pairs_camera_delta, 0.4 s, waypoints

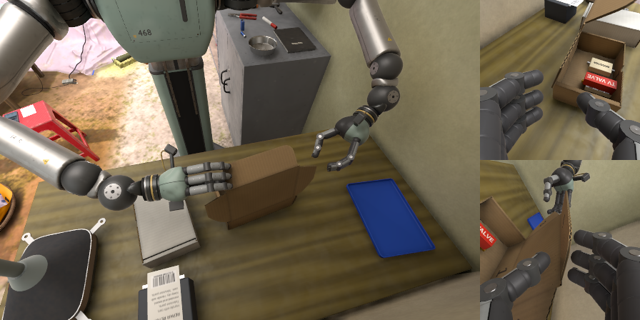R -39 44 520, 97 -12 23, 19 -24 -95, 22, tips 0 -20 145, 23 23 147, 0 20 146, -23 15 145. L 244 -3 616, -68 73 7, -65 -64 42, 36, tips 0 28 145, 23 -26 147, 0 -26 146, -23 -26 147. Base. Camera 674, 2 -56 -82

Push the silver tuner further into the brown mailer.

R: position x=-25 y=+20 z=-27 rotation rx=+34.3 ry=-9.8 rz=+13.1 grip=+14 thumb thumb_x=+0 thumb_y=-7 thumb_z=+0 index index_x=+0 index_y=+4 index_z=-1 middle middle_x=+0 middle_y=+7 middle_z=+0 ring ring_x=+0 ring_y=+11 ring_z=+2 | L: position x=-1 y=+0 z=+0 grip=-1 thumb thumb_x=+0 thumb_y=+0 thumb_z=+0 index index_x=+0 index_y=+0 index_z=+0 middle middle_x=+0 middle_y=+0 middle_z=+0 ring ring_x=+0 ring_y=+0 ring_z=+0 | base forward=+0 left=+0 turn_left=+0.0
